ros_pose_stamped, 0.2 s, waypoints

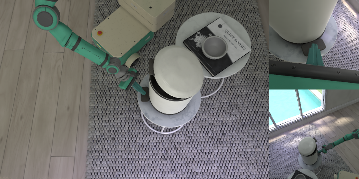R 218 570 496, -17 63 -76, 97 26 0, 0. Camera 455 860 1740, -16 -26 -95, -72 69 -7
pose: {position: {x: 0.2181, y: 0.5703, z: 0.4964}, orientation: {x: -0.572, y: -0.744, z: -0.210, w: 0.274}}
gripper: {position: 0.0000}

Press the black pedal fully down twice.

pose: {position: {x: 0.2181, y: 0.5689, z: 0.4778}, orientation: {x: -0.576, y: -0.742, z: -0.210, w: 0.272}}
gripper: {position: 0.0004}
